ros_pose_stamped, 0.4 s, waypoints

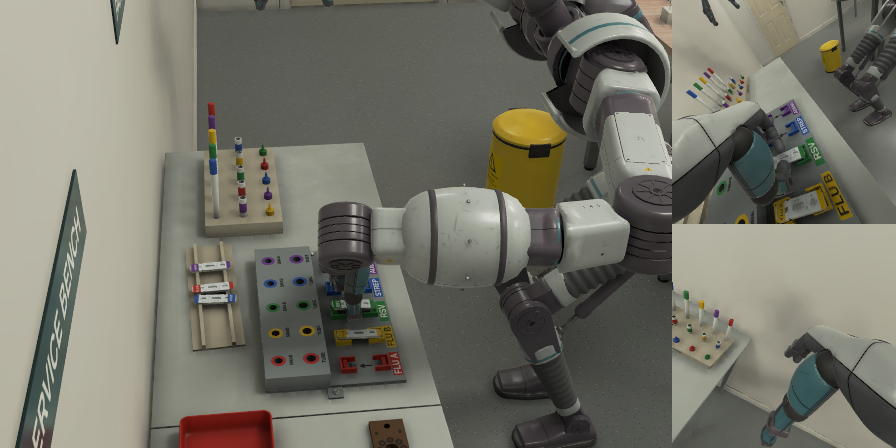R 658 -160 283, 0 0 -100, 100 0 0, 119, tips 21 -14 152, 30 130 154, 6 130 155. L 622 544 24, -5 1 -100, -6 100 1, 6, tips 24 -38 134, 27 -73 136, 9 -55 79. Camera 792 1739 1014, -10 -82 -57, -99 11 1
right_pose: {position: {x: 0.6584, y: -0.1599, z: 0.2831}, orientation: {x: 0.707, y: 0.707, z: 0.000, w: 0.000}}
right_gripper: {position: 0.1190}
right_thumb: {thumb_x: 0.0213, thumb_y: -0.0136, thumb_z: 0.1519}
right_index: {index_x: 0.0299, index_y: 0.1296, index_z: 0.1536}
right_middle: {middle_x: 0.0058, middle_y: 0.1302, middle_z: 0.1545}
left_pose: {position: {x: 0.6221, y: 0.5442, z: 0.0243}, orientation: {x: 0.032, y: -0.999, z: -0.003, w: 0.024}}
left_gripper: {position: 0.0062}
left_thumb: {thumb_x: 0.0239, thumb_y: -0.0375, thumb_z: 0.1338}
left_index: {index_x: 0.0268, index_y: -0.0727, index_z: 0.1356}
left_middle: {middle_x: 0.0086, middle_y: -0.0554, middle_z: 0.0787}

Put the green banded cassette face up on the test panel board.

right_pose: {position: {x: 0.6588, y: -0.1601, z: 0.2828}, orientation: {x: 0.707, y: 0.707, z: 0.000, w: 0.000}}
right_thumb: {thumb_x: 0.0212, thumb_y: -0.0135, thumb_z: 0.1519}
left_pose: {position: {x: 0.6222, y: 0.5434, z: 0.0181}, orientation: {x: 0.032, y: -0.999, z: -0.009, w: 0.036}}
left_gripper: {position: 0.0000}
left_thumb: {thumb_x: 0.0244, thumb_y: -0.0423, thumb_z: 0.1320}
left_index: {index_x: 0.0273, index_y: -0.0679, index_z: 0.1335}
left_middle: {middle_x: 0.0086, middle_y: -0.0546, middle_z: 0.0793}
